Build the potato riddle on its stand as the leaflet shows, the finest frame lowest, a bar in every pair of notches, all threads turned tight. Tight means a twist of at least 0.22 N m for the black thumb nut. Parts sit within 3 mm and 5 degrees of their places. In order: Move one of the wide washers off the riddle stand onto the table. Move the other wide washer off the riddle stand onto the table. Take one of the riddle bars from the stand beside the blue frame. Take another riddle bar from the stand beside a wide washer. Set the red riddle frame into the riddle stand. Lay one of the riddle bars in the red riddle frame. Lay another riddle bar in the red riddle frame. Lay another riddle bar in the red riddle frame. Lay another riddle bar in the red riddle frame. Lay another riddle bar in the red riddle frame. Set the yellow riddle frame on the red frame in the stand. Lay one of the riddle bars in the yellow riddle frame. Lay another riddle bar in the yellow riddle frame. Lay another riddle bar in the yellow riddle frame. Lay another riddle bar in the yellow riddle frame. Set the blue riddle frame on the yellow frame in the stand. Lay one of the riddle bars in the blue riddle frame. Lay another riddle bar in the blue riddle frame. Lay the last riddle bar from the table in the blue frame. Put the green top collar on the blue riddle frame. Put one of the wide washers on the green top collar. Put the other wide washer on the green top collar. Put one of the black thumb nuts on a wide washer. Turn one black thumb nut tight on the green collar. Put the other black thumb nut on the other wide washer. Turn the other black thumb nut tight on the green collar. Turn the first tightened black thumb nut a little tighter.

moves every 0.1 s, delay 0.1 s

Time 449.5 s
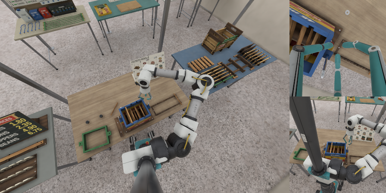C564 R505698345503600501590497544029t500479700i518510700m482510699e592625325

R563500520e546512472
R564501517501500498500e545514470
R564505515e544517468
R564510514501500497500
R562516513501500497500
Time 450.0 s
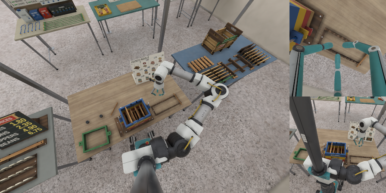C564 R533700354505600502590495544029t500479700i518510700m482510699e611632313

R560522512
R558528511502500498500
R557533510502500498500
R553538509
R550542509501500498500
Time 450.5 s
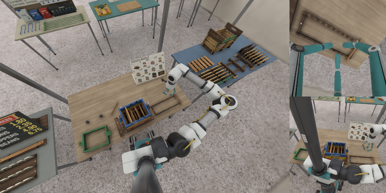C564 R560712360508600504590492544029t500479700i518510700m482510699e624642299

R548545509501500498500
R547546508501500498500
R546547507501500498500
R544547507
R540544506
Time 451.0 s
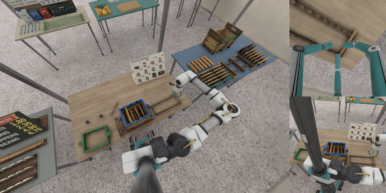C564 R581733364510599504589489544029t500479700i518510700m482510699e630650291

R534541505502500499500
R524534503
R513528502e501501501
R505517500
R501507500
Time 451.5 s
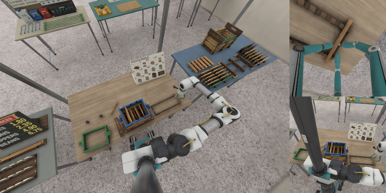C564 R593749366511599505589488544029t500479700i518510700m482510699e630652289

hold
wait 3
R498498499
R498497499
hold
hold
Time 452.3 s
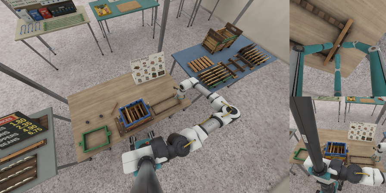C564 R593750366511599506589488544029t500479700i518510700m482510699e630652289

hold
R501505499499499500500
R502512499
R502517499
R502515499
R501509499
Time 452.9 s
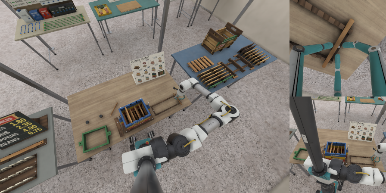C564 R594755366511599505589488544029t500479700i518510700m482510699e630652291

hold
hold
hold
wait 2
Rt500505500i495497500m504498500
hold
